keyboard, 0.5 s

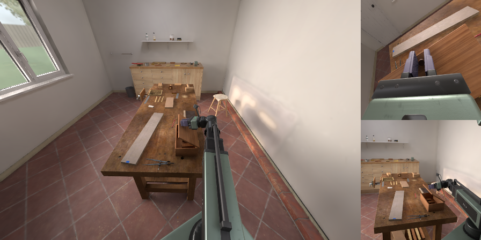R 19 474 650, -92 25 30, 36 22 91, 17. Base. Camera 659, 0 57 82, 100 0 0

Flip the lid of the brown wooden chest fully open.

> d58 r33 s2 i1 q8 j10 x8
